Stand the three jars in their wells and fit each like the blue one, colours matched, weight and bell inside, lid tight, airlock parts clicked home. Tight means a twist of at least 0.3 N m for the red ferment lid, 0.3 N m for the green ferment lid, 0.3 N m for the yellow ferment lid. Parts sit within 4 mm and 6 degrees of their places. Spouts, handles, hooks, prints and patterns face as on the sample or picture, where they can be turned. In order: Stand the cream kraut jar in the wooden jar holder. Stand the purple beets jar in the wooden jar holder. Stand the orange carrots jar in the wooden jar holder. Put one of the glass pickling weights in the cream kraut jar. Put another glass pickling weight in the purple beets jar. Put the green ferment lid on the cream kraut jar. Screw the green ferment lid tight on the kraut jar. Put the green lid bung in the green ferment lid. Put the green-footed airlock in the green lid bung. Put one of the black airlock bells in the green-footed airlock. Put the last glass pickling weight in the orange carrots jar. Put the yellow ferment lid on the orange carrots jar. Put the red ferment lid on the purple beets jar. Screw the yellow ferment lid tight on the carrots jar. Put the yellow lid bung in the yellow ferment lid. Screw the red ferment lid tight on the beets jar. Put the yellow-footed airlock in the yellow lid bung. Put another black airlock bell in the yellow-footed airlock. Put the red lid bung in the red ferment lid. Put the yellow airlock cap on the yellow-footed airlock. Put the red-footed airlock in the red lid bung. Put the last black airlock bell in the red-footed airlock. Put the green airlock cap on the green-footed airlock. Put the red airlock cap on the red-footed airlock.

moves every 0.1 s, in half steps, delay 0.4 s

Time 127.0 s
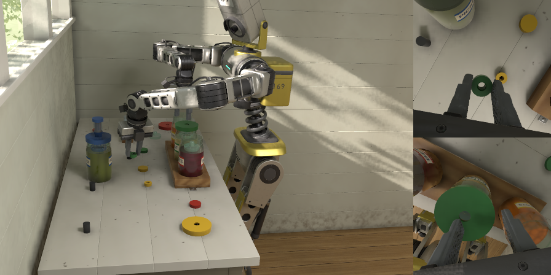C520 R479631682499600499424500566050e457579754 L446647623488597523589501546027e508576567

R430518581 L565460580499508498500
R432522580501498502500 L565466582502508499500
R437526581501496502500 L568474583502508499500
R439530582502496499500 L566480586500508500500
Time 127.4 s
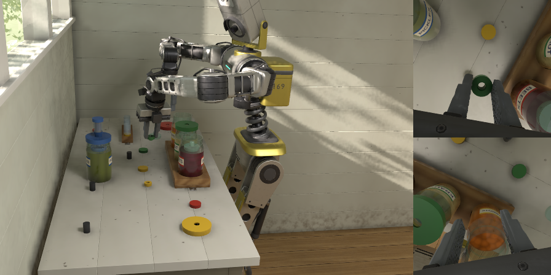C520 R463629698497600496425501566050e465580774 L460636640489597524591501541027e506570569

R439532582502494499500 L566492586500508500500
R442534584502494499500e532502535 L563506582502508499500e448482570
R444534583502494499500 L552514565501508498500
R444534583502494499500 L537518546
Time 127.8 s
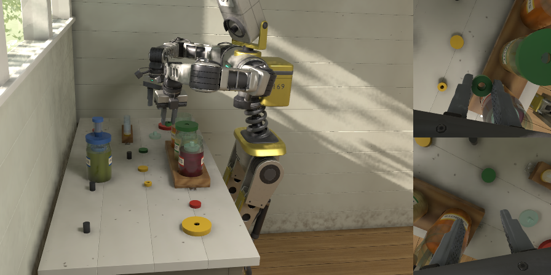C520 R448634715497600496424500565050e474582787 L474629657490597524594500535027e498565577

R444536583502494499500 L519512524502504499500
R446538583504492499500
R446538583504492499500
R446538583502494499500
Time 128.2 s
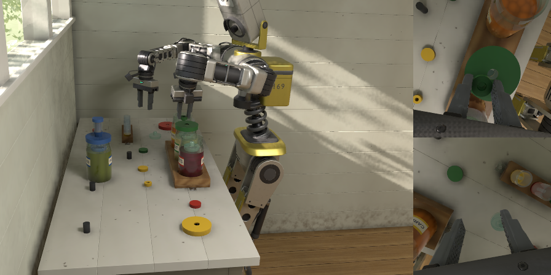C520 R436641733498600497421501562050e480584793 L486630673492597524595500530027e489562590

R445538581502494499500
R448538576502494499500 L500502500
R456530559
R468522542501498502500
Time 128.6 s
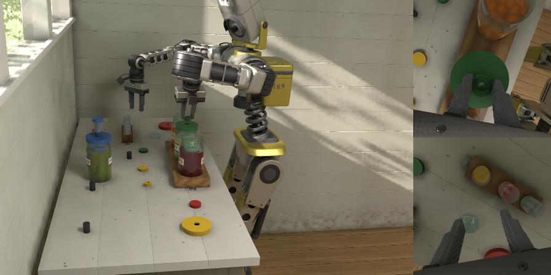C520 R424649751500600499418500558050e482586794 L487631675492596525596500529027e488563590

R482510519
hold
R500500500
R500500500
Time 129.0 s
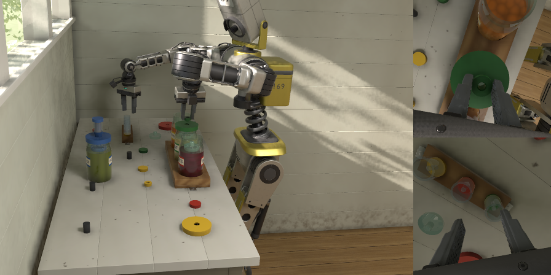C520 R414657766501600499417501555050e479588792 L487632675493596525596500529027e488563590

hold
hold
L500498500
hold
hold
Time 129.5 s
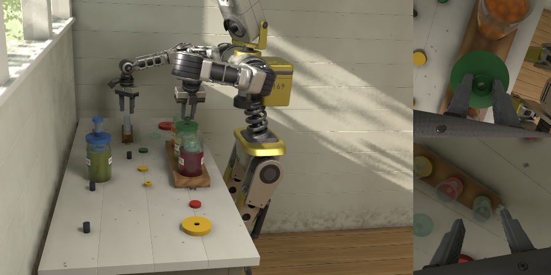C520 R412658768500600500416500555050e479589792 L487632675493596525596500529027e488563590

hold
R500520500 L498512501
R500542500 L498526501
R500552500 L498532501
R500544500 L500530500
R500528500 L500530500
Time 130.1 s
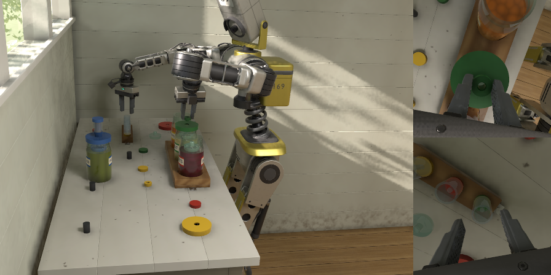C520 R412658767500600500416500555050e479589792 L487631675492596525596500529027e488563591

R498516501 L500534500
L500532500
hold
hold
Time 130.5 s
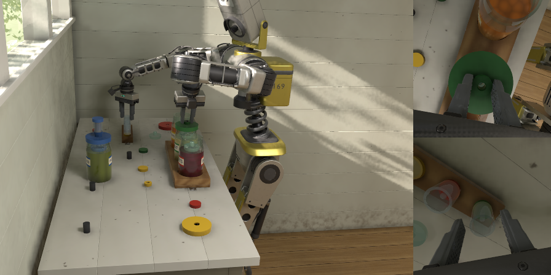C520 R413667767500600500416500555050e478592790 L487636675492596526596500529027e487566591

hold
hold
hold
hold
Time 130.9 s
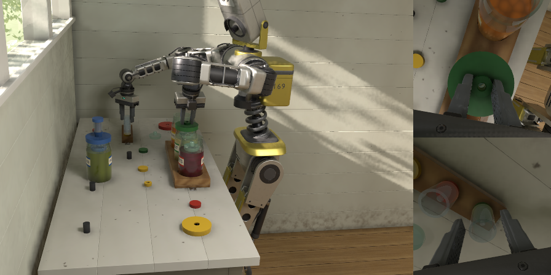C520 R413668767500600500416500555050e478593790 L487637675492596526596501528027e487567591

hold
R496502501500500500460 L500518500
R496502501500500500460 L502506499
R498502501500500500468 L500500500
L500496500
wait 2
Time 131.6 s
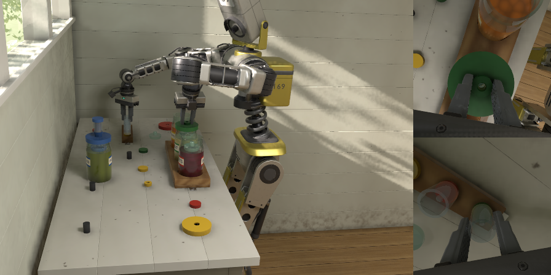C520 R412668768500600500416500555031e478593790 L487637675492596526596501528027e487567591

hold
hold
R502502499
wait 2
R502504499
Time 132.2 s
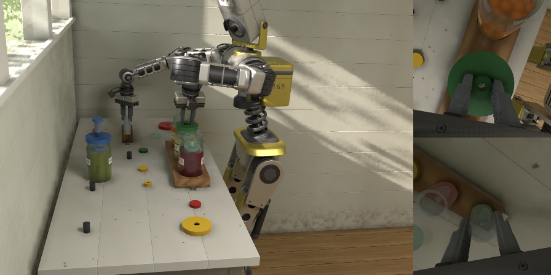C520 R412668768499600500416500555031e478593790 L487637675492596525596500529027e487566591

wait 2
R502490499e496486501 L500496500500500500519
R502474499e499482504
R503450505500500500500
R513436511 L501498498
R536424509499498498500 L502484499
R558420499 L499468496500498500500
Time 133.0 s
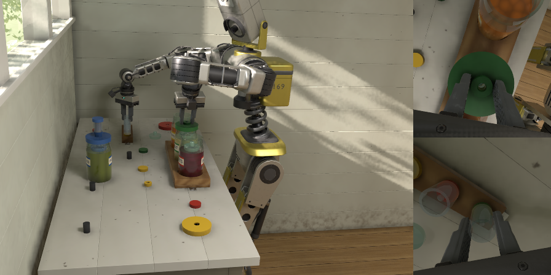C520 R413666767500600500416500555031e478590790 L487636675492596525596500528046e487566591

R571424479 L487470476500490500500
R573434456 L475482453502484501500e537490451
R570442438 L461490430507476502500e557500427
R568446428 L450492414509470504500
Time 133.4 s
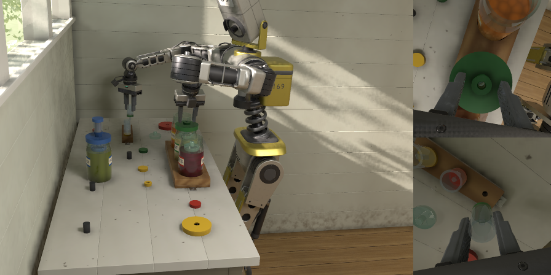C520 R420651769500600500416500554031e485585797 L487633675492596525596500529046e488564590

R566450422 L444498407510468506500
R563452419 L442506406510468506500
R560458416 L442512408510468508500
R557458412 L444516407510468508500
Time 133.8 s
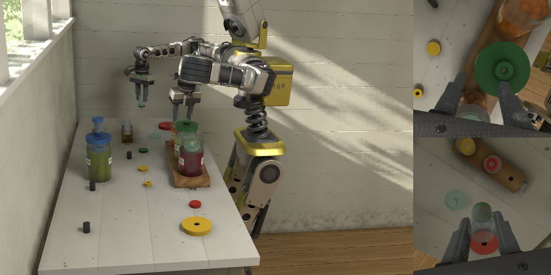C520 R435638757500600500416500554031e492581802 L479629661486595528590500545046e499564576

R557460410 L444520407508470508500
R557462410e453480463 L444524407508470508500e561520471
R557466410 L444526407506470509500
R554468409 L446528407506470509500
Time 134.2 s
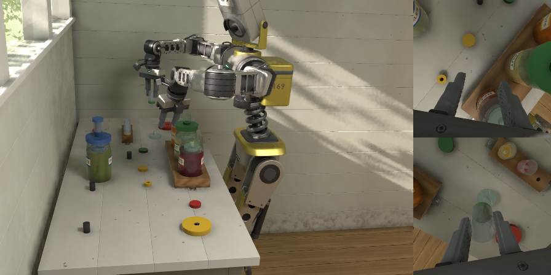C520 R448628740500600500416500554031e488580799 L467631641475592531577500564046e517571562

R554472407 L448532406504468507500
R553474405 L448532406504468507500
R553476405500500500500 L449532408502468506500
R553480405e447466402 L450534408501468504500
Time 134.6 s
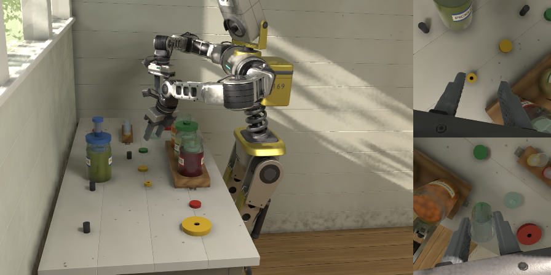C520 R460620721500600500416500554031e477576790 L455637621463588529561500580046e528576557

R553486405e454468398 L452536405501468504500e496506501
R553494405 L454536405501468502500
R555504404 L454536405500466500500
R552514409 L456538404499466498500
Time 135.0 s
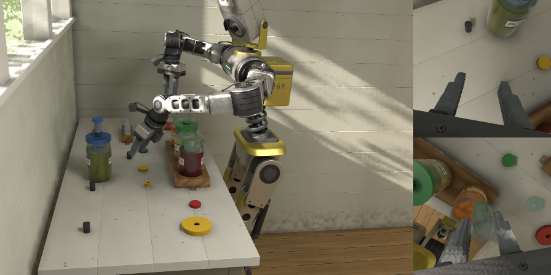C520 R471615700500600500416500554031e464570771 L445644601454586521540500592046e531579556

R542522431 L456538404498466499500
R529526455 L456538406498466499500
R515518479 L458538406499466498500
L458538406499466498500
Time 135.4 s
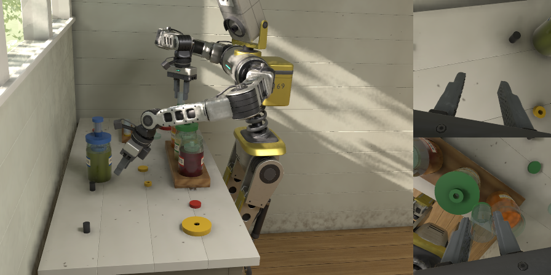C520 R483616680500600501416500554031e457566747 L435652581450586509517499599046e528581557

R500500500500502500500 L459538408500466500500e445520525
L458538414500468500500
L464530429498474501500
L474524451499482502500
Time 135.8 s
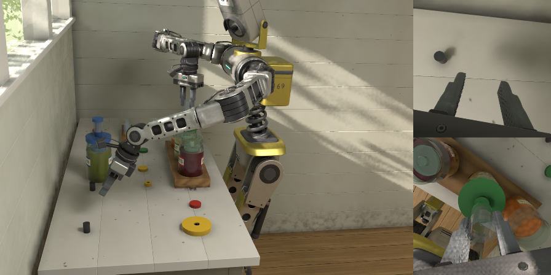C520 R487619674500600500416500554031e456567739 L426660560451587496492500600046e520585561

L487512475499490502500
hold
hold
hold
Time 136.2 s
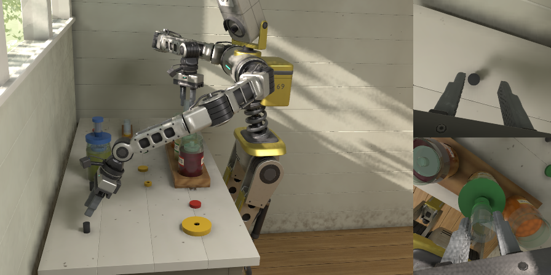C520 R487619674500600500416500555031e456567739 L419667545452587487473500596046e510590567

hold
hold
R498498501
hold
